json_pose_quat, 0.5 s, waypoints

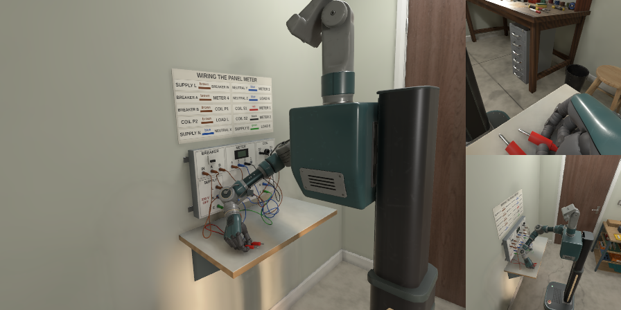R 362 35 -3, -45 -24 -86, -49 87 1, 0, tips 18 35 105, 19 56 108, 7 44 64, -10 41 57, -22 41 52. Base. Camera -235 580 474, 76 -63 -15, -64 -76 -6
{"arm": {"position": [0.362, 0.035, -0.003], "rotation": [0.256, 0.248, -0.932, 0.062], "gripper": 0.000, "thumb": [0.018, 0.035, 0.105], "index": [0.019, 0.056, 0.108], "middle": [0.007, 0.044, 0.064], "ring": [-0.010, 0.041, 0.057], "little": [-0.022, 0.041, 0.052]}, "base": [0.000, 0.000, 0.000]}

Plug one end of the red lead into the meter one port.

{"arm": {"position": [0.361, 0.034, 0.032], "rotation": [0.232, 0.278, -0.928, 0.091], "thumb": [0.018, 0.046, 0.100], "index": [0.021, 0.043, 0.101], "middle": [0.007, 0.046, 0.061], "ring": [-0.011, 0.042, 0.055], "little": [-0.022, 0.043, 0.049]}, "base": [0.000, 0.000, -0.001]}
